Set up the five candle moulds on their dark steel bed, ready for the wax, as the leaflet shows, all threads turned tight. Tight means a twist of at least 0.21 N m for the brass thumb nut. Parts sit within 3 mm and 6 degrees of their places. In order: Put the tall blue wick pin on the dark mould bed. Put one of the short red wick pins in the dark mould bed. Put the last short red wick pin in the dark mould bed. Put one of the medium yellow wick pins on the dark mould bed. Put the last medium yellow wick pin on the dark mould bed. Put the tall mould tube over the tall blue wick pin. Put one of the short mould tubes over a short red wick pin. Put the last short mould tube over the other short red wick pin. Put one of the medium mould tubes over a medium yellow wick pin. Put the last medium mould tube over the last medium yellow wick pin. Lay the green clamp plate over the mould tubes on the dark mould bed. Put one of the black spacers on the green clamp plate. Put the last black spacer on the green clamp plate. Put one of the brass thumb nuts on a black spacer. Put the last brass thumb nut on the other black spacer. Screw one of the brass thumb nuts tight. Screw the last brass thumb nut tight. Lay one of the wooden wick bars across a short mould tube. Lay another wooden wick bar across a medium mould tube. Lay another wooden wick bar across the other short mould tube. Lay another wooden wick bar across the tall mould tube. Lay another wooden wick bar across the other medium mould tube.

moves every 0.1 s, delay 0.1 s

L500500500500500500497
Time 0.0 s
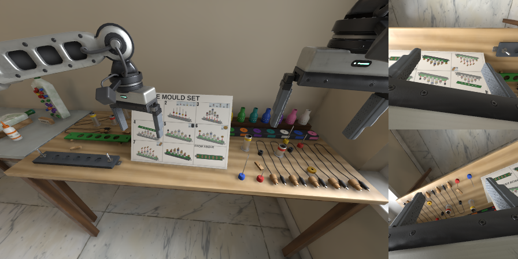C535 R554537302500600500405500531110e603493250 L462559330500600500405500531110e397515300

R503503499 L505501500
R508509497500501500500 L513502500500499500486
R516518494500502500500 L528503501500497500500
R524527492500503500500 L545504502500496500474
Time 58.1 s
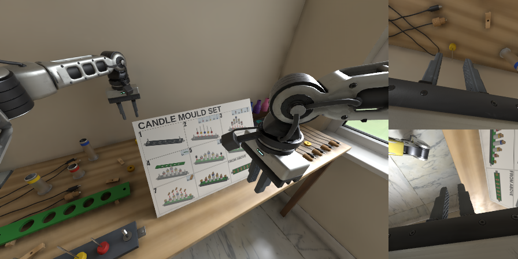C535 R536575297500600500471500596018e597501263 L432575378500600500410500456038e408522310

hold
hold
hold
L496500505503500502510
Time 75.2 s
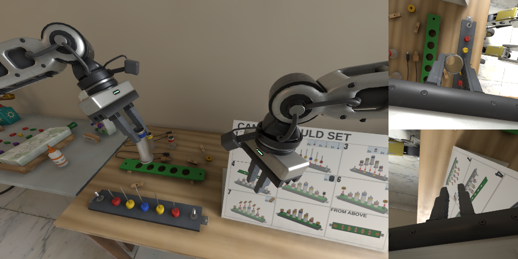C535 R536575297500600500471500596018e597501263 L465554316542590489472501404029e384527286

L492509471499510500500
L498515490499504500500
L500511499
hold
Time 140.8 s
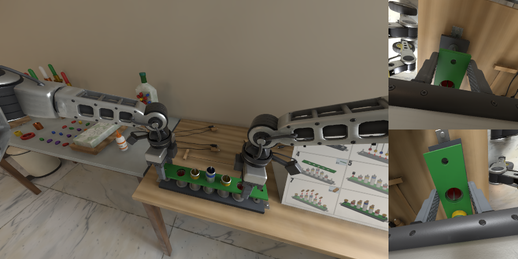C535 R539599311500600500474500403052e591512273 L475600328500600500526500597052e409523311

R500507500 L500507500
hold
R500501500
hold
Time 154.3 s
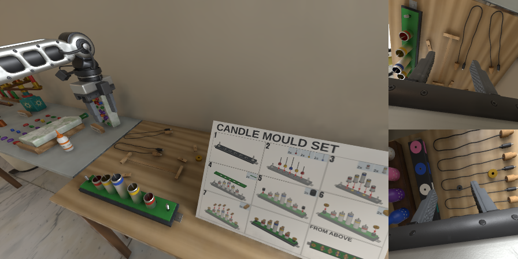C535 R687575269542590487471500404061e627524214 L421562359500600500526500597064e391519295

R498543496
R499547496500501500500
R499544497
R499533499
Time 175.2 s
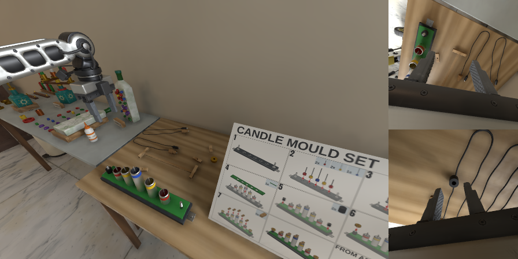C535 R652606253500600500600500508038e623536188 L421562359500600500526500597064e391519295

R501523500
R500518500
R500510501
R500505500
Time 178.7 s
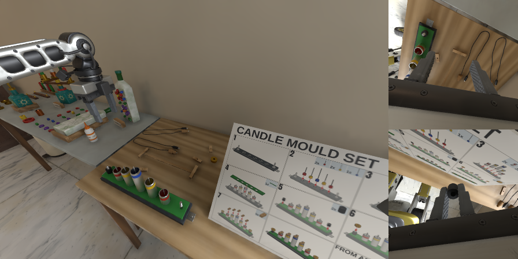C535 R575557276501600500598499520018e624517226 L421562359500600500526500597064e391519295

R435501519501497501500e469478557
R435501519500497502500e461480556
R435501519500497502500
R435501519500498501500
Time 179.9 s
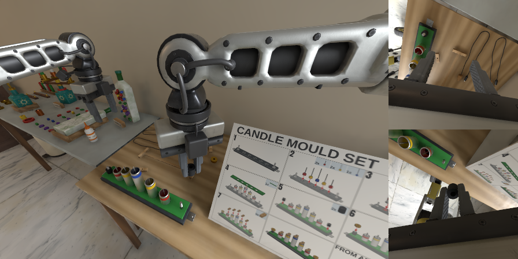C535 R496565299501600500595499532018e566505281 L421562359500600500526500597064e391519295

R489540504
R494538502
R497536501500500501500
R499529501
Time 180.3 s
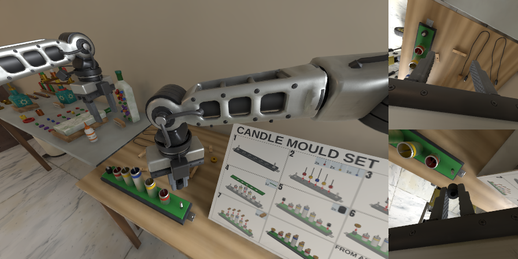C535 R490582301501600500594499533018e559513285 L421562359500600500526500597064e391519295

R500521500
R501511500
R500504500
hold
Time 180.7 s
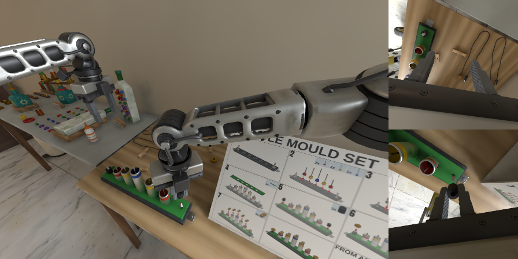C535 R490591301500600500594500533018e558518286 L421562359500600500526500597064e391519295

hold
R500505500
R501510500
R501515499
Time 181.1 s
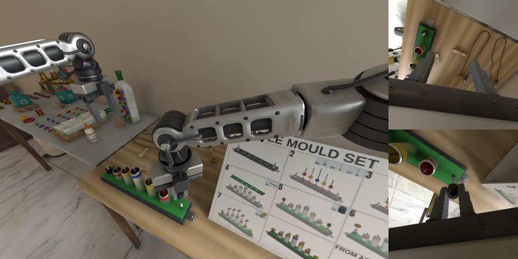C535 R490592301500600500594500533018e558518286 L421562359500600500526500597064e391519295

R500518499
R499516499
R500510500
R500507500
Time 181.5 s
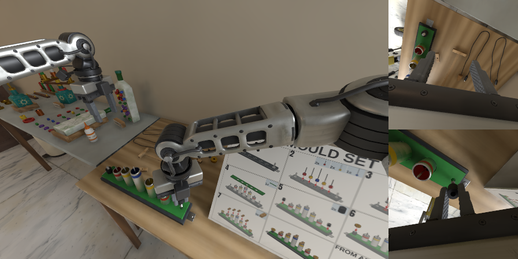C535 R490599301500600500594500533018e557522287 L421562359500600500526500597064e391519295

R500506500
hold
hold
hold
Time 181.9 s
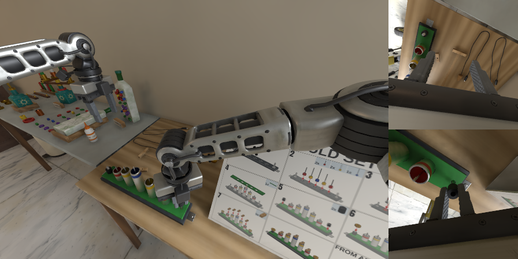C535 R490602301500600500594500533018e557523287 L421562359500600500526500597064e391519295

R500507500
R500513500
R500516500
R500515500
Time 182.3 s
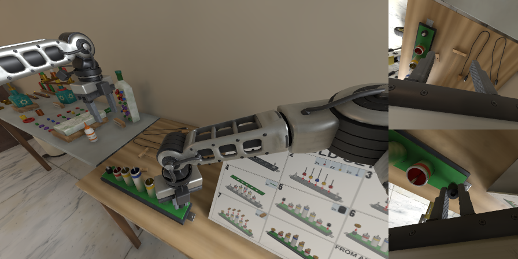C535 R490605301500600500594500533018e556525287 L421562359500600500526500597064e391519295

R500509500
hold
hold
R500501500500500500513
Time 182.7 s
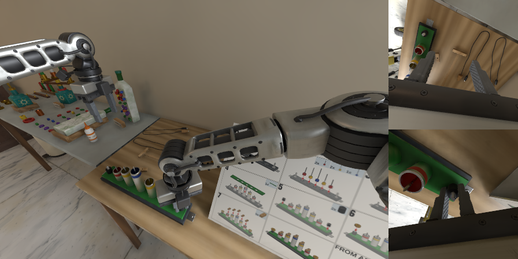C535 R490609301500600500594500533018e556527288 L421562359500600500526500597064e391519295

hold
hold
hold
R500495500
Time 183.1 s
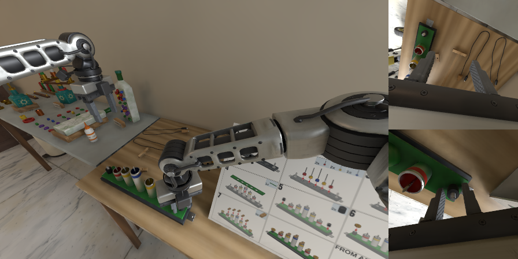C535 R490609301500600500594500533031e556527288 L421562359500600500526500597064e391519295

R500487500
R500473500
R500459500
R502450499
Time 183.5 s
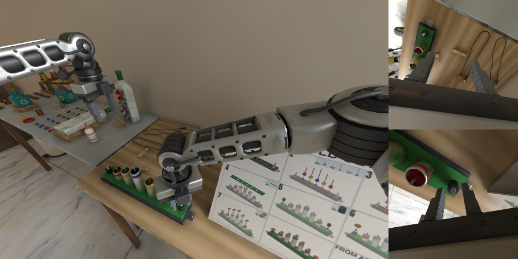C535 R490603301500600500594500533031e557524287 L421562359500600500526500597064e391519295

R504446498
R512447495
R523451490499501500500
R536460485499502500503
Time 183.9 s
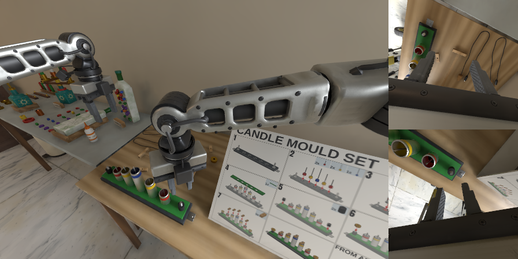C535 R493580300500600501594500533031e562512284 L421562359500600500526500597064e391519295

R547473480500503500500
R555485476500503500500
R560495474499503499500e557495469
R561500474499503499500
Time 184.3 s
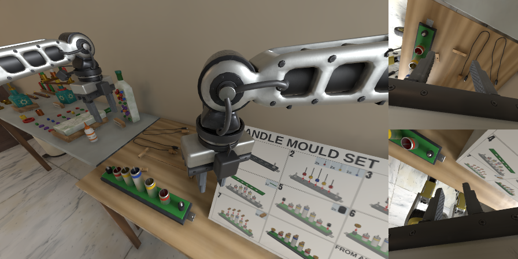C535 R512566291499600501595500530034e583505275 L421562359500600500526500597064e391519295

R561501473500503500500
R562501473499503500503
R562501473499503499500
R562501473499503499500
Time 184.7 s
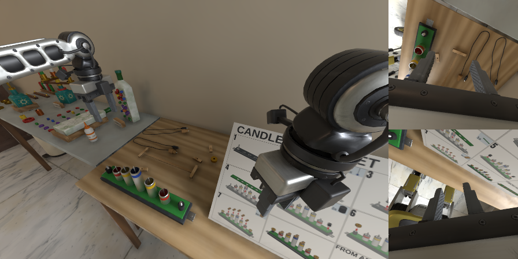C535 R539566279499600501597501525037e608507256 L421562359500600500526500597064e391519295

R562501474499503499500e538522430
R562501474499503499500e529526426
R561501473499503499500e520531424
R561502473500503500503
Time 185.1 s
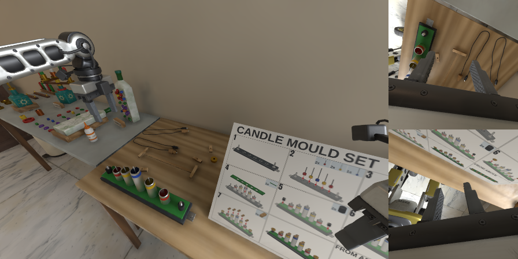C535 R566566267500600501598500521037e624517225 L421562359500600500526500597064e391519295

R562501474500503500500
R562501473499503499500
R562501473
R563501474499503499500
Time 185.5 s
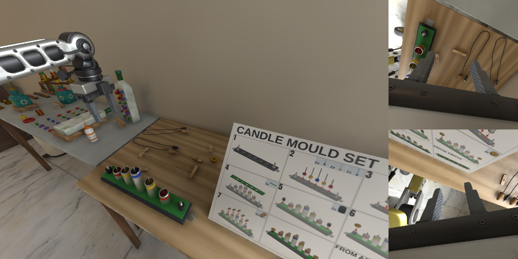C535 R593566255499600501599501516040e625533194 L421562359500600500526500597064e391519295

R563501474499503499500
R562502473499503499503e485507470
R563501473499503499500e487496475
R563501473499503499503e489487479
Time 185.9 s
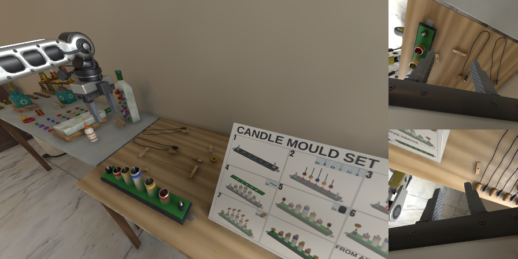C535 R619566243499600501599501512041e618540177 L421562359500600500526500597064e391519295

R563501474500503499500e492481486 Le500500500
R564501473500503499500e495478493 Le500500500
R564501473499503499500e499479500
R562503474499503499500e505484509
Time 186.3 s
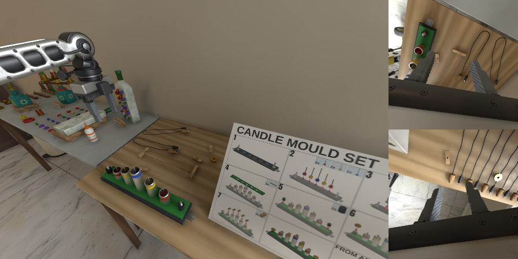C535 R646566231499600501600501508044e614533171 L421562359500600500526500597064e391519295

R561506475500503499503e509494515
R555515477500502499500e511503517
R546526480499502499500
R536534485499502498500
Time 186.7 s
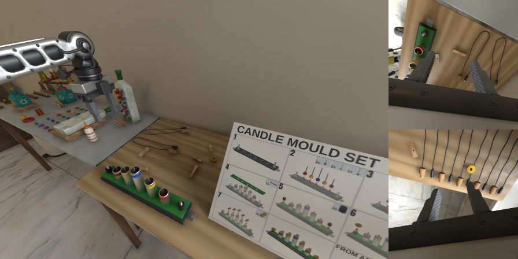C535 R669567221499600501600501504047e617529176 L421562359500600500526500597064e391519295

R524540490
R515541494
R508540497
R503538498
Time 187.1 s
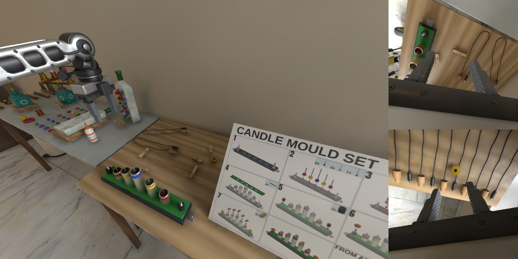C535 R683585216500600501600500502047e620531181 L421562359500600500526500597064e391519295

R501536499
R501532500
R500526500
R500516499
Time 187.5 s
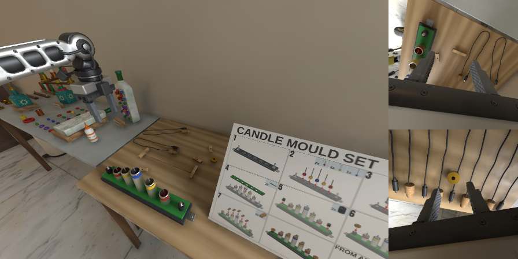C535 R684601215500600500600500502047e621532183 L421562359500600500526500597064e391519295

R500506499
R500501500
hold
hold
R500506500
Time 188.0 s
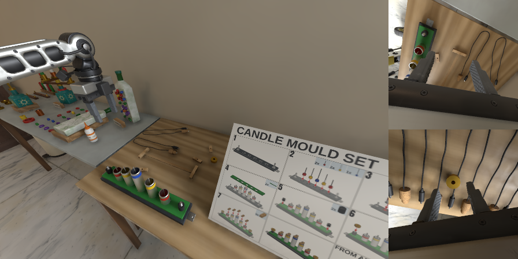C535 R684605215500600500600500502047e621532183 L421562359500600500526500597064e391519295

R500513501
R500519501
R500520500500499500500
R500516500
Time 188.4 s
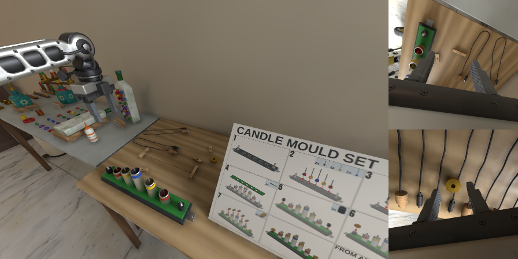C535 R684610215500600500600500502047e622533185 L421562359500600500526500597064e391519295

R500510500
R500504500
hold
R500500500
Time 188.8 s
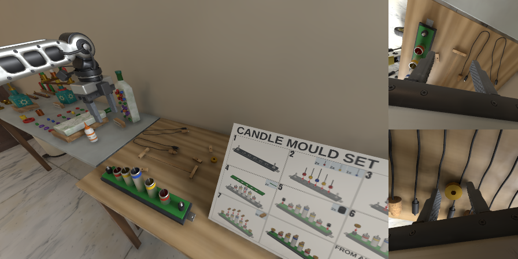C535 R684615215500600500600500503047e623534187 L421562359500600500526500597064e391519295

R500500500500500500460
R500500500500500500460
R500500500500500500460
R500500500500500500490
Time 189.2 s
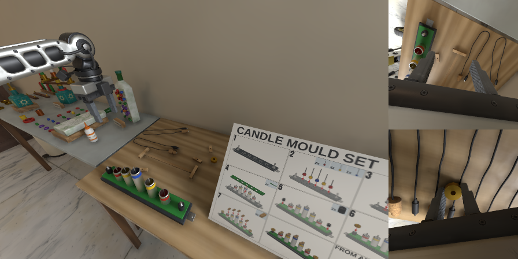C535 R684615215500600500600500503028e623534187 L421562359500600500526500597064e391519295

R500500500500500500490
R500500500500500500490
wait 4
R500492500 L507503500500501500500
R500481500 L517506499500502500497
R500467500 L531510498500504500500
R499455501e495497487 L544515497500506500497
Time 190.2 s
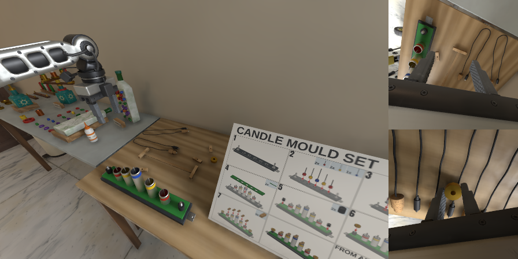C535 R684611215500600500600500503028e622533185 L425564359500600500527500596063e392519295

R494449503500498500500e494497486 L552518497500507500500
R487448506500495500500e493497485 L556520497500508500497
R476453511500491501500e492495485 L558520497500508499500
R464461517500487501500 L559520497500508499500
